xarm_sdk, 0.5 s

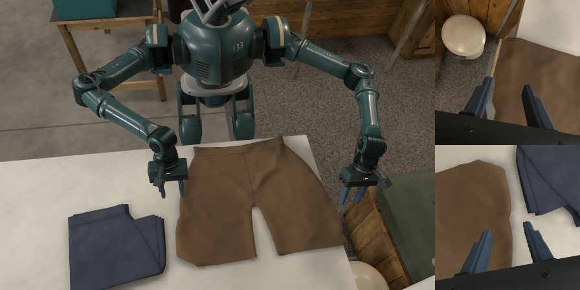R 553 -200 184, 26 1 -97, 0 -100 -1, 46. L 610 370 115, 37 -15 -92, 3 -99 17, 44. Base. Camera 1025 -117 1086, -57 7 -82, 12 99 0
right.set_servo_cartesian([552.8, -200.2, 184.0, -179.5, -14.8, -0.3])
right.set_gripper_position(354)
left.set_servo_cartesian([610.2, 370.4, 114.8, 169.6, -21.1, 5.2])
left.set_gripper_position(342)
base.move(0.0, 0.0, 0.0)

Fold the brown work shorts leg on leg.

right.set_servo_cartesian([552.7, -200.2, 184.2, -179.5, -14.8, -0.2])
left.set_servo_cartesian([597.5, 344.8, 141.3, 175.3, -21.1, 3.5])
base.move(0.1, 0.1, 0.0)
